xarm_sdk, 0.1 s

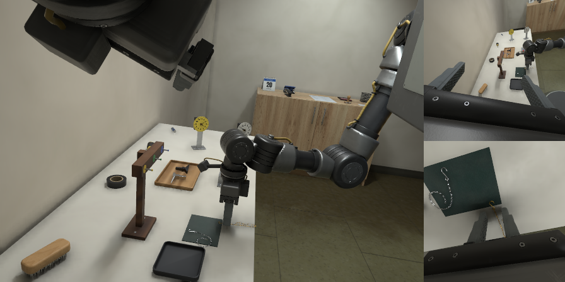R 468 -88 824, -1 0 -100, 7 -100 0, 29. L 534 372 1272, 35 -87 -34, -88 -20 -42, 110. Camera 398 624 1285, 18 -93 -33, -97 -22 10
right.set_servo_cartesian([468.1, -88.0, 823.9, 179.8, 0.7, 3.8])
right.set_gripper_position(223)
left.set_servo_cartesian([534.0, 372.3, 1272.0, -128.3, -57.2, -124.3])
left.set_gripper_position(850)

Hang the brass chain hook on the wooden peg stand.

right.set_servo_cartesian([468.6, -88.1, 818.1, 179.7, 0.7, 3.4])
right.set_gripper_position(112)
left.set_servo_cartesian([533.9, 372.2, 1272.1, -128.3, -57.2, -124.3])
